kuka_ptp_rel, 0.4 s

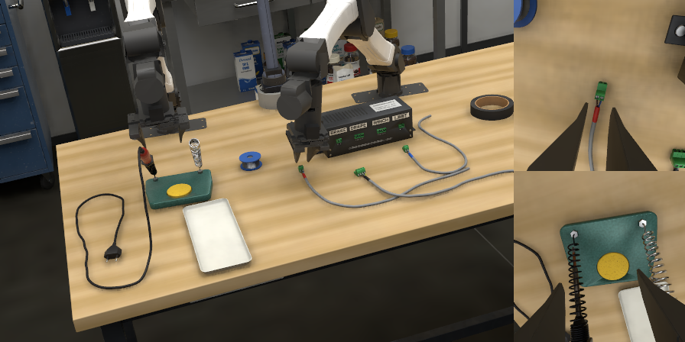R joints 1 23 75 81 90 -2, 397 -298 127, 2 -1 -100, -6 100 -1, 75. L joints 35 50 52 73 85 38, 418 3 39, 3 -12 -99, -5 99 -13, 24. Camera 1946 -178 849, -88 4 -47, 12 99 -12

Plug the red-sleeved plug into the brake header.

L: PTP_REL {A1 -0.87, A2 -0.01, A3 5.34, A4 -5.26, A5 -3.09, A6 0.00}
